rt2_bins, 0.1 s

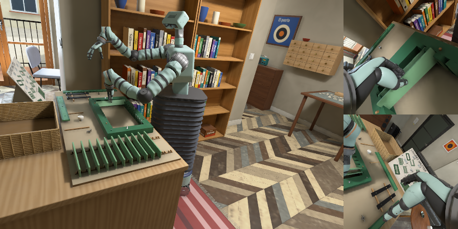R 613 -25 301, 0 0 -100, 70 72 0, 81, tips 13 -10 103, 18 89 104, 3 90 105. L 478 156 55, -13 19 -97, -36 91 22, 1, tips 13 -33 104, 19 -48 105, 6 -47 105. Base. Camera 275 1520 600, -15 -90 -40, -99 11 13

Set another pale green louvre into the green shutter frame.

0 128 128 128 128 128 128 0 128 128 128 128 128 128 128 128 128 128 130 127 120 127 129 255 128 128 128 128 128 128 128 128 128 128 128 128
